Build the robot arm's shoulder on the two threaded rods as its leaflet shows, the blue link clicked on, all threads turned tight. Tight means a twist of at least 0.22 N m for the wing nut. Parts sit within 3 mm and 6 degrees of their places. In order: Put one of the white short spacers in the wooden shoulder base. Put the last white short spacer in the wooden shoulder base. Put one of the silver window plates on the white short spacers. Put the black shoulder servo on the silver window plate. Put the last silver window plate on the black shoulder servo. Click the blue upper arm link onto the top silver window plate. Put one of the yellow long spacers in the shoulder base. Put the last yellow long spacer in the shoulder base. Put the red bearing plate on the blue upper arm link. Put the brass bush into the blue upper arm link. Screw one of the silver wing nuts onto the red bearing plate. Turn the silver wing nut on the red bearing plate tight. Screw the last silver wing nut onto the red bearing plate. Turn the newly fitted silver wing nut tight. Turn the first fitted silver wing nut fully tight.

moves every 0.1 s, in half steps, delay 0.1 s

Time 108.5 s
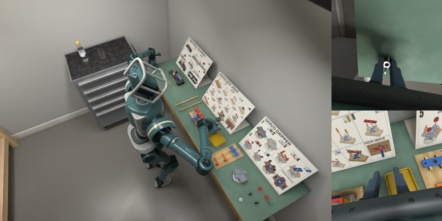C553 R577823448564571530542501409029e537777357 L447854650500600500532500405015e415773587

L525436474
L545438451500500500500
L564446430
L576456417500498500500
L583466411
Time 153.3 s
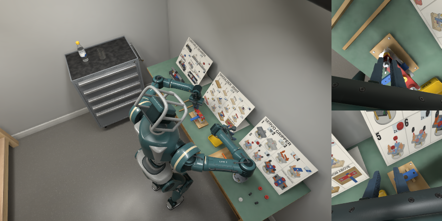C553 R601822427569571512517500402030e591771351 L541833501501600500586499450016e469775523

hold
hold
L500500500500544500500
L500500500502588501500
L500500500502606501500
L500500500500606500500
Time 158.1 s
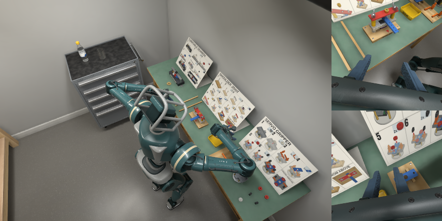C553 R601822427569571512517500402030e591771351 L494822499567571476466500406069e385764504

L500500500
hold
hold
hold
hold
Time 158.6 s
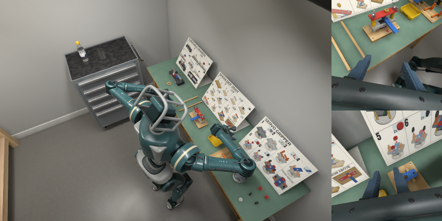C553 R601822427569571512517500402030e591771351 L494823499567570476466500406069e385764504

hold
hold
hold
hold
hold
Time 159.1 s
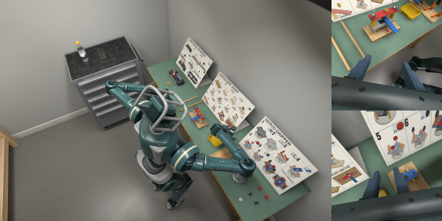C553 R601823427569571512517500402030e591771351 L494822499567571476466500406069e385764504

done
